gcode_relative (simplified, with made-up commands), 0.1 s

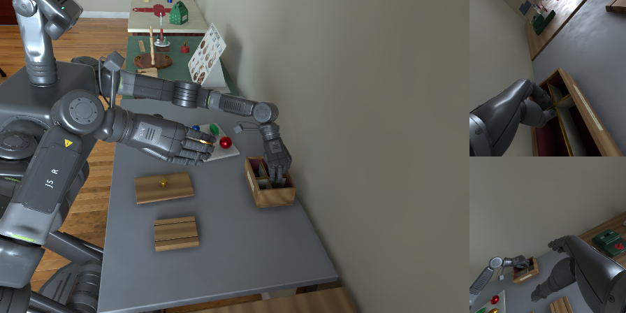R 388 -191 397, 32 78 -54, 91 -41 -4, 96, tips 15 -12 123, 21 106 124, 4 106 125, -13 107 122, -28 104 102. L 648 91 61, 16 2 -99, -26 97 -2, 0, tips 15 -39 124, 24 -51 125, 6 -52 124, -10 -43 56, -22 -42 51. Base. Camera 457 -798 782, 5 81 -58, 100 -1 7

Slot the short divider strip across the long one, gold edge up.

T2 G91 G1 X-0.1 Y-0.1 Z-0.8 A0.0 B0.0 C0.0 S0.2
